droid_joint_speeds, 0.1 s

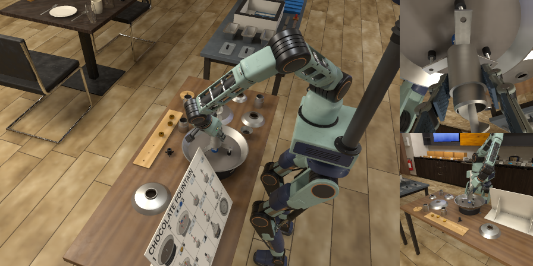R joints -61 49 -34 104 2 58 134, 392 127 882, -14 -55 -82, 97 -24 0, 48. Torso joints 376. Base. Camera 166 1033 1777, 22 -69 -69, -94 -34 4

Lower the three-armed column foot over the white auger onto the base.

[0.02, 0.08, 0.03, -0.01, 0.03, -0.07, 0.01, 0.72, 0.000, 0.000, 0.000, 0.00]
